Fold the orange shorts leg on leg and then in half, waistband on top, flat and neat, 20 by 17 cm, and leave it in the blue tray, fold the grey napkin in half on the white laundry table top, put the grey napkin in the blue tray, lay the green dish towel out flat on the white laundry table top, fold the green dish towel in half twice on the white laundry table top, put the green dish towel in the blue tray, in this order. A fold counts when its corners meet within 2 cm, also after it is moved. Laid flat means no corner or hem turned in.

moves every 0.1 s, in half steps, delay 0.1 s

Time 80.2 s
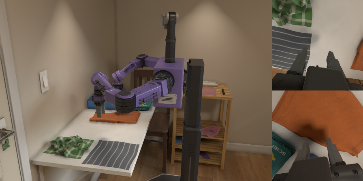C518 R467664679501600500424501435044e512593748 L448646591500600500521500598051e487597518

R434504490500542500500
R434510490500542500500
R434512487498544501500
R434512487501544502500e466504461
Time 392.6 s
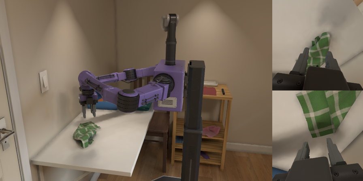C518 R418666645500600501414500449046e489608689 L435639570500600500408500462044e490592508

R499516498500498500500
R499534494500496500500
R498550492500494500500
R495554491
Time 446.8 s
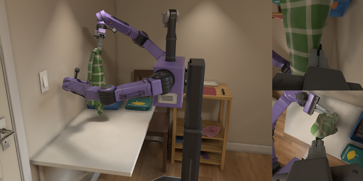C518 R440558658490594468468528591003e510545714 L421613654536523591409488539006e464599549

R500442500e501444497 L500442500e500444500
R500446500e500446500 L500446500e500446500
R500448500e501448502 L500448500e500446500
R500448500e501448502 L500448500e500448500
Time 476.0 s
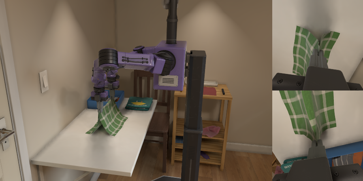C518 R456646670500600501402500521002e507574734 L443646610500600500402500522003e467551540

R433422515 L433422515
R435442514e483480480 L435442514
R437464513 L438464515
R438484515 L438484515
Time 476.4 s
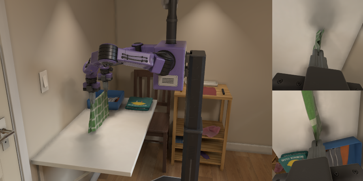C518 R444633673500600501402500521002e503567731 L431633612500600500402500522003e467546544

R437490513 L438492515
R438492515 L437492513
R441492513 L443492512
R460492510e485504476 L459492508
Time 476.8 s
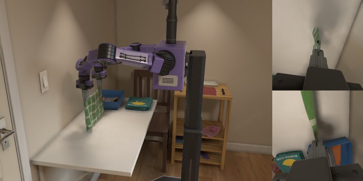C518 R434631675501600501402500521002e499567726 L420631615501600500402500522003e465547550

hold
hold
hold
R502500499
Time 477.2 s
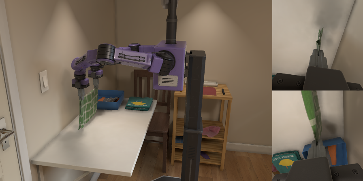C518 R428630676500600501402500521002e498568723 L415630616500600500402500522003e464548553

hold
hold
hold
hold
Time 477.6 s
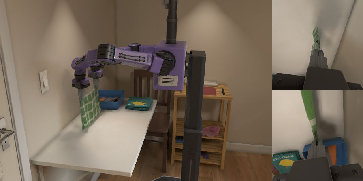C518 R429630676500600501402500521002e498568723 L415630616500600500402500522003e464548553

hold
hold
hold
hold
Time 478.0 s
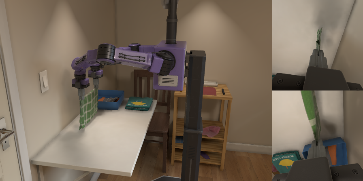C518 R429630676500600501402500521002e498568723 L415630616500600500402500522003e464548553

hold
hold
hold
hold
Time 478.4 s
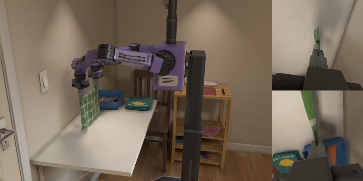C518 R429630676500600501402500521002e498568723 L415630616500600500402500522003e464548553

hold
hold
hold
hold
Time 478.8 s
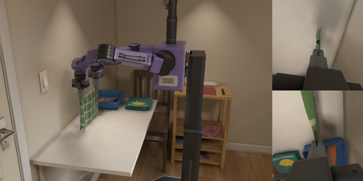C518 R429630676500600501402500521002e498568723 L415630616500600500402500522003e464548553

hold
hold
hold
hold
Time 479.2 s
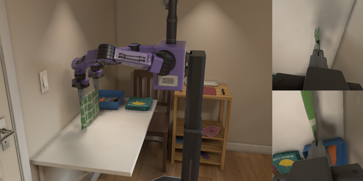C518 R429630676500600501402500521002e498568723 L415630616500600500402500522003e464548553

hold
hold
hold
hold
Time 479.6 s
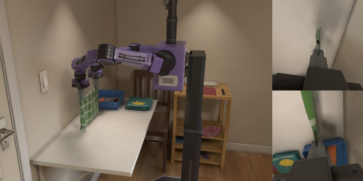C518 R429630676500600501402500521002e498568723 L415630616500600500402500522003e464548553

R500520500 L502520499
R504540500501500502500 L504540500501500502500
R516560496504500512500 L516562496501500511500
R531570495505500522500e526532536 L530570493505500522500
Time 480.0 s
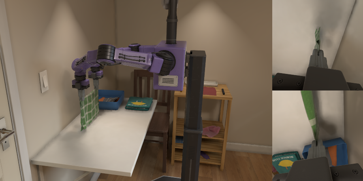C518 R429632676500600501402500521002e498569723 L415632616500600500402500522003e464549553

R551578489507500535500e542538555 L550578487507500535500
R568584487508500541500e548542556 L567584485511500542500
R579588483510500545500e547542550 L579588483511500546500e511522449
R586588482511500546500e544544540 L586588482511500546500e507534458
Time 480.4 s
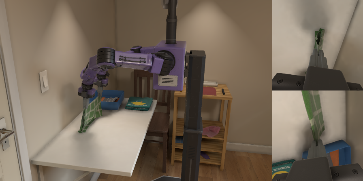C518 R436645675483598505404483521002e503574730 L422645614483599503404483521003e465552546

R585586480511500546500e540550529 L588586483511500546500
R585582480509498547500e536556517 L587582481511500546500
R585578480509498547500e532564506 L586578482511500546500
R587574481509498547500e531572495 L584572483513500545500
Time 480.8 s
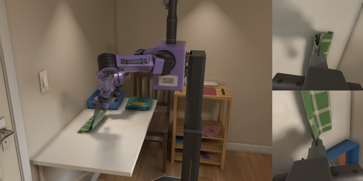C518 R450660672458590511412457519002e510583736 L437660611458590509412457520002e466559540

R584568483510500545500e531578486 L583568486513500545500
R581562482509500543500e532582479 L580562485512500544500
R575556483510500540500e526576473 L577554487511500542500
R570548483508500537500e513560464 L569546486509500538500
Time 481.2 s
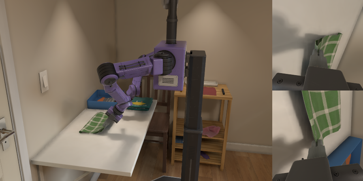C518 R464673668436575515426434516002e516595734 L451673608436576514426435516002e465572544

R553534488506500529500e501538468 L553532490508500528500
R537522489e493520474 L537522494505500518500
R524514494503500510500e492512481 L525514496
R520512496e493508486 L519512497501500506500
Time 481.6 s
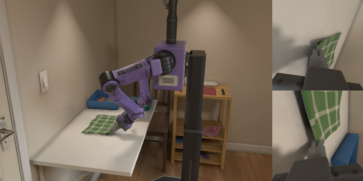C518 R475679666424562517439422513003e517603729 L461679606424562517439422513003e466584552

R512508498502500504500 L512508498
hold
hold
hold
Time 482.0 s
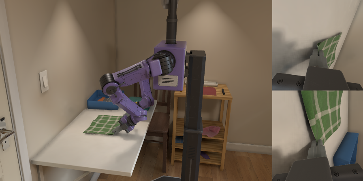C518 R477681665422560518441420512003e516604727 L464681605422560518441420513003e466587554

R497498499500500500510 L496498500500500500510
R496494500500500500518e488490495 L494494501500500500518
R496496500e481484494 L494496501
R500502500e480486492 L497500499
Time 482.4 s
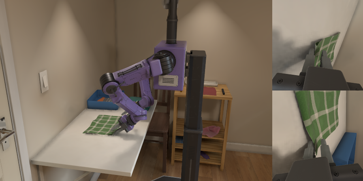C518 R476679666421559518442419512019e516604727 L463680605422560518442420513019e466586554

R506502499500500496500e483486493 L504500498500500496500
R514502497498500492500e486488494 L512500496499500494500
R522502495497500490500e486488496 L522500495498500492500
R529502494496500488503e487488498 L527500495497500490503
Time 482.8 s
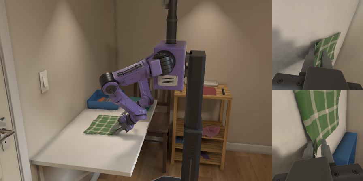C518 R476679666422560518441420513020e513601726 L463679605423561517440421513020e466585554

R530498493496500484500 L527498495496500484500
R530498493496498475500 L529496494497500477500
R526494493494498471500 L527494495494500471500
R520490494493500470504 L522490495493500470504
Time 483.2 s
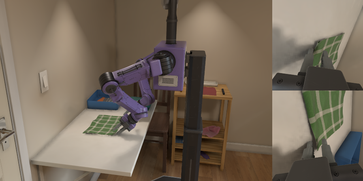C518 R481679665428567517434426515023e511599726 L468679604428567516434426515023e466584551

R512480498493500465500 L510478497491500466500
R503466501493500461503 L500464500491500462503
R494454501492500459500 L492454502492500459500
R489450501490502460505 L490452503491502457504
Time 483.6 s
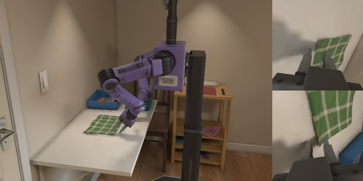C518 R484676664442581513421441517030e509591730 L470676603442581512421441518030e466576545

R480458501489512465500 L478460509490512464500
R470470502488524473504e498464513 L464470517488524473505
R462478502486534478500e497482504 L453478522489534479500
R459482504488538481504e496486502 L447482523488536481504
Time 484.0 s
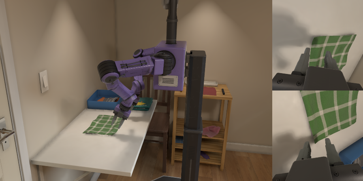C518 R481669664461592511412460525039e508581734 L467669605461592510412460525039e467565538

R459482504486538482500e495486498 L447482523488536481500
R459482504489536483504e494488497 L447482523488536481504
R458482502487536484500 L449480523488538481500
R458480502489536483505 L449480523488538481504e493468531
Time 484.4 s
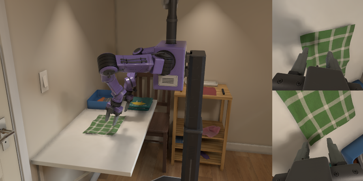C518 R474666665474596510416472547047e507579733 L458666609474596510416472547047e466557541

R458480502486538482500 L447480523486538482500
R457480500488538481504 L447480523488536481505
R457482500486538482500 L446480522488536481500
R457480500486536482504 L448480521488536481504
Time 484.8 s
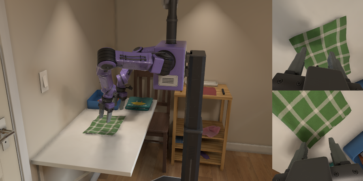C518 R467663665486599508426485566056e506577732 L448663613486599507426485566056e465552547

R460480501486536482500e494500492 L448480521489538483500
R462480500489534483500 L451482519489536483500
R473488501492524489500 L466488513492526489500
R486494499497514495500
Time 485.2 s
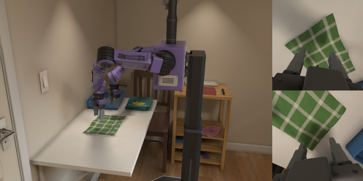C518 R460659665498600502441497581060e504576730 L439659616497600502441497581060e463552554

L496498502
L500498500500502500500
hold
L500500500
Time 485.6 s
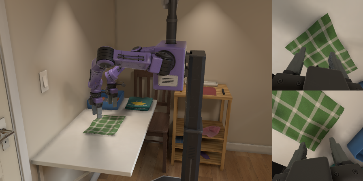C518 R458658665500600501446500584060e503576730 L437659617500600500446500584060e463552556

R502502499500502500500 L499502503500502500500
R510508484500516500500 L492508515500516500500
R520514465500530500500 L483514532500530500500
R528520449500542500500 L477518542500542500500
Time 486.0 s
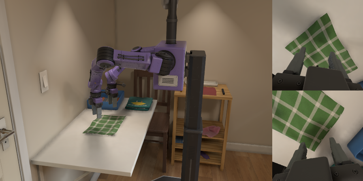C518 R458659665500600501448500586060e503576729 L437659618500600500448500586060e463553556

R532522445500548500500e482510471 L473522548500548500500
R532522445500548500500e483514468 L472522546500550500500
R532522445500548500503e483512468 L473522548500550500503
R531520443500548500500e483514464 L475520547501548502500
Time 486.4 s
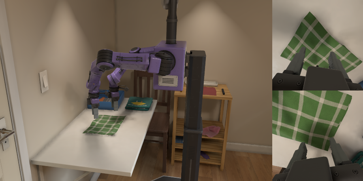C518 R463662656500600501472499596060e500577724 L433662625501600500472500596060e461558565

R528524442498548501500 L475524547501548502500
R517534442498544501500 L485534549501544502500
R506548438500540500500 L497548549500540500500
R495556435500536500500 L507558553500536500500
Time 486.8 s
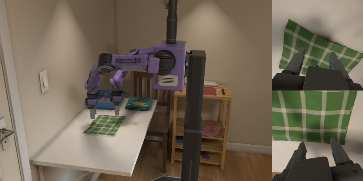C518 R468667646500600500500500600063e497580718 L429667633501600500500500600063e462563573

R492556437500534500500e487540432 L510558549500532500500
R494540454498524501500 L507540535501522502500
L505520518501512502500
hold
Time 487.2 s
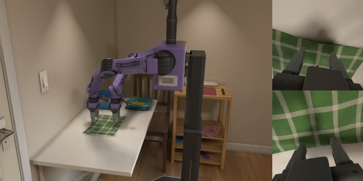C518 R467676636501600501520499598063e494586706 L430676642501600499520500598063e464572582

R502500499
L500500500
R500504500 L499502498
R500518496 L499518494
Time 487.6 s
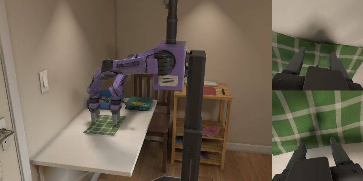C518 R467676635500600500522500598063e494586706 L430677642500600500522500598063e464573583

R501534493 L502534490
R501542493 L502542490
R499540498 L502540495
R500526500 L499526498
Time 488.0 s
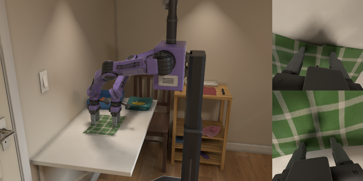C518 R467681634501600500521500598063e494589704 L430681641500600500521500598063e464576583

R502512499500500500497 L501514502500500500497
R500512500500500500496
R500512500501500497497e504510500 L500510500501500497497
Re505512502
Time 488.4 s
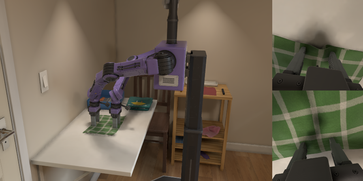C518 R467683634500600500521500598059e494589702 L430683641499600499521501598061e465578584

hold
hold
R501512502500500500495 L500510500502500499495
hold
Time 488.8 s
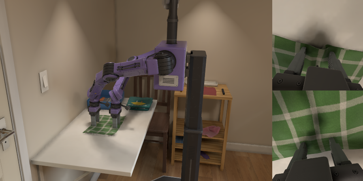C518 R467683633500600500521500598058e495590703 L430683641500600499521501598058e465578584

hold
hold
R499512503499500498495 L500510500501500497496
hold
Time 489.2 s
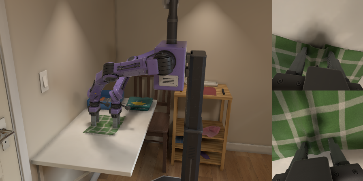C518 R467683633500600500521500598054e495590703 L430683641499600500521501598053e465578584

hold
hold
R499512503502500499496 L500510500501500497495
hold
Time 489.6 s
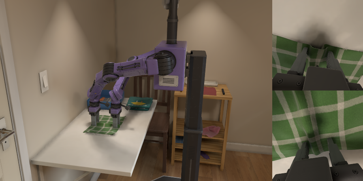C518 R467683633500600500521500598049e495590703 L430683641500600500521501598050e465578584

hold
R499512503499500498500
R499512503499500498495 L501512502502500499496
hold
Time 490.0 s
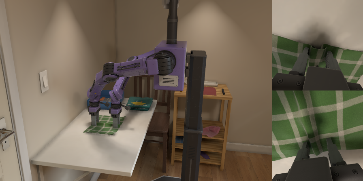C518 R467683633500600500521500598046e495590703 L430683641500600499521501598045e465578584

hold
hold
R499512503500500500496 L501510502501500497495
hold
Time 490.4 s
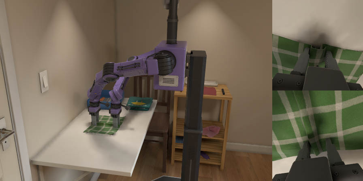C518 R467683633500600500521500598041e495590703 L430683641499600500521501598042e465578584

hold
hold
R499512503501500497495 L500512500501500497496
hold
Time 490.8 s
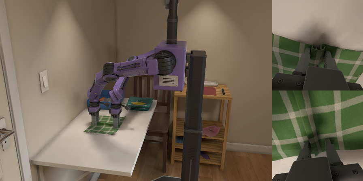C518 R467683633500600500521500598038e495590703 L430683641499600499521501598037e465578584

hold
hold
R500512504500500500496 L500510500502500499495
hold
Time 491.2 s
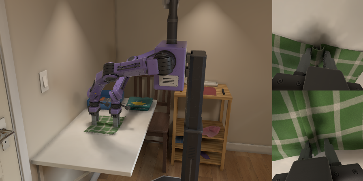C518 R467683633500600500521500598033e495590703 L430683641500600499521501598034e465578584

hold
hold
R499512503501500497495 L501512502501500497496
hold
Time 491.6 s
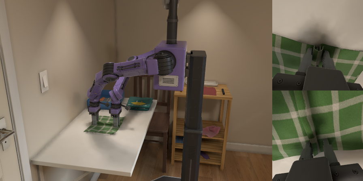C518 R467683633500600500521500598030e495590703 L430683641499600500521500598029e465578584

hold
hold
R499512503500500500496 L501510502501500497495
hold
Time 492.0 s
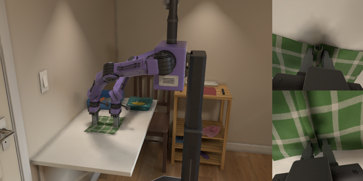C518 R467683633500600500521500598025e495590703 L430683641499600500521501598026e465578584

hold
hold
R500512504499500498494 L500512500502500499496
hold
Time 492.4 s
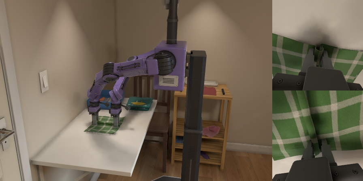C518 R467683633500600500521500598022e495590703 L430683641500600499521501598021e465578584

hold
hold
R499510503502502499492 L501510502501502497491
R499510503502502499492 L501510502501502497491
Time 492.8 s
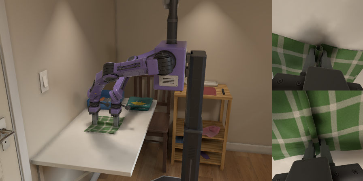C518 R467683633500600500521500598017e495590703 L430683641499600500521500598018e465578584

R499510503502500499494
R499510503499500498494
R500510504
hold
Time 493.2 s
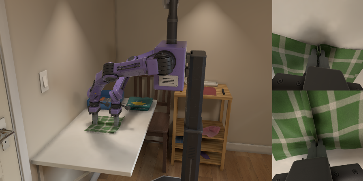C518 R467683633500600500521500598004e495590703 L430683641500600500522500598009e465578584

hold
R500510504502500499500
hold
hold
hold
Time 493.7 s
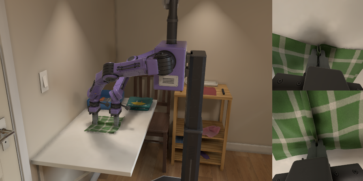C518 R467683633500600500521500598004e495590703 L430683641500600500522500598009e465578584

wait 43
R500488504 L500488500
R500464504e498484513 L502464499
R499438503 L499438498499498498495
R500420500 L502420499
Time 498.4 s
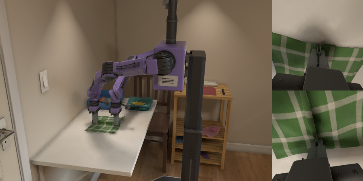C518 R466680634501600500522500598004e494589704 L430680641500600500522500598005e464576583

R504414498 L502412499
R504410498e491450518 L502410499500500500500
R504410498e493452517 L502410499
R504408500e495452516 L504408500
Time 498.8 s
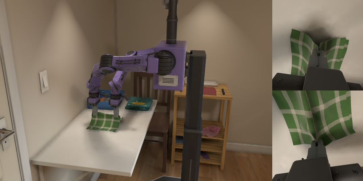C518 R467665634500600500522500598004e493581707 L430665641500600500521500598005e462566579

R509408500e495444516 L509406500
R512410501500498500500e498444517 L512410498500498500500
R520434508498486501500e504462525 L517434489498486501500
R528462515497472499500e511484533 L523462479497472499500
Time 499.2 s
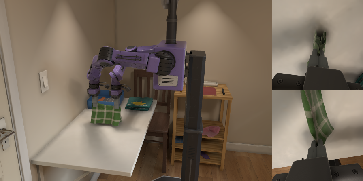C518 R468650634500600500521500598004e492572710 L432650641500600500521500598005e462555575

R534486521497462499500e514500535 L529486473496462500500
R534496525497458499500 L532494470495458498500
R532496526497458499500 L533494469496458500500
R531496524497456499500 L535494468496458497500
